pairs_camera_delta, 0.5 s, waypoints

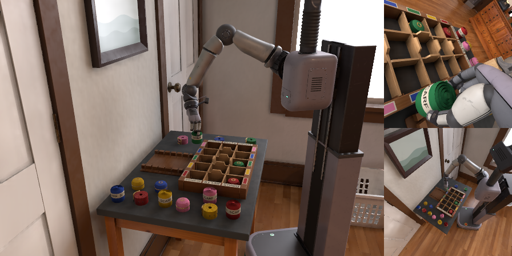R 21 26 1481, 2 93 37, 18 36 -92, 28, tips 13 12 104, 12 67 105, 5 38 53, -9 36 47. Base. Camera 679, -2 -93 -36

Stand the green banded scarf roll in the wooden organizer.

position x=+36 y=+48 z=-88 rotation rx=-0.8 ry=-16.8 rz=-6.3 grip=-15 thumb thumb_x=+1 thumb_y=+12 thumb_z=-1 index index_x=+1 index_y=-12 index_z=-1 middle middle_x=+0 middle_y=+0 middle_z=+0 ring ring_x=+0 ring_y=-1 ring_z=+0 | base forward=+0 left=+0 turn_left=+0.0
